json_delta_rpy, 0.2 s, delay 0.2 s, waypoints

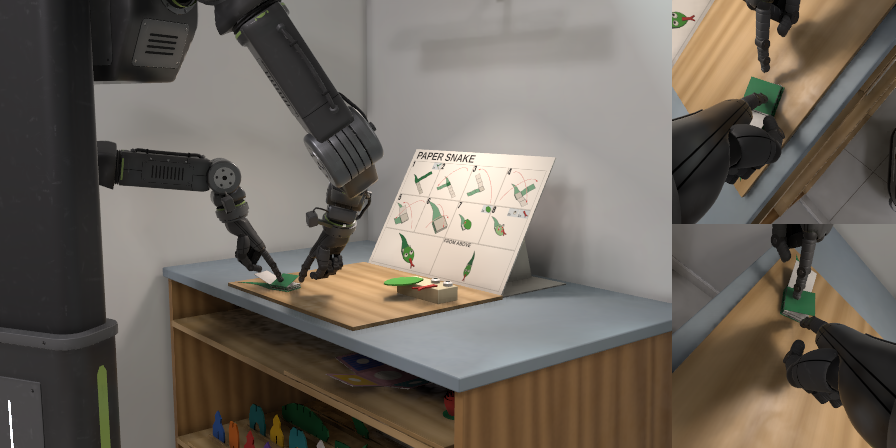R 443 -196 28, -12 -17 -98, 57 80 -20, 0, tips 22 70 73, 22 120 81, 5 34 54, -8 31 49, -20 31 46. L 424 -15 41, -28 25 -93, -68 64 37, 0, tips 22 -70 73, 22 -121 81, 4 -34 53, -8 -32 49, -20 -31 45. Base. Camera -969 -843 381, 90 40 -15, 40 -92 -1

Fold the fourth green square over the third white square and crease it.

{"right": {"position": {"x": -23.8, "y": 3.5, "z": 5.8}, "rotation": {"roll": 0.0, "pitch": 0.0, "yaw": -4.7}, "thumb": {"thumb_x": -0.1, "thumb_y": 0.0, "thumb_z": 0.0}, "index": {"index_x": 0.0, "index_y": 0.0, "index_z": 0.3}, "middle": {"middle_x": 0.0, "middle_y": 0.0, "middle_z": -0.1}, "ring": {"ring_x": 0.2, "ring_y": 0.0, "ring_z": -0.1}, "little": {"little_x": 0.0, "little_y": 0.1, "little_z": 0.0}}, "left": {"position": {"x": -13.8, "y": 9.7, "z": -11.7}, "rotation": {"roll": 0.8, "pitch": 0.8, "yaw": -0.6}, "thumb": {"thumb_x": 0.4, "thumb_y": 0.0, "thumb_z": 0.1}, "index": {"index_x": -0.3, "index_y": -0.4, "index_z": 0.4}, "middle": {"middle_x": 0.0, "middle_y": 0.0, "middle_z": -0.1}, "ring": {"ring_x": 0.1, "ring_y": 0.9, "ring_z": 0.9}, "little": {"little_x": -0.9, "little_y": -0.3, "little_z": 0.2}}, "base": {"forward": -0.2, "left": -0.6, "turn_left": 0.0}}
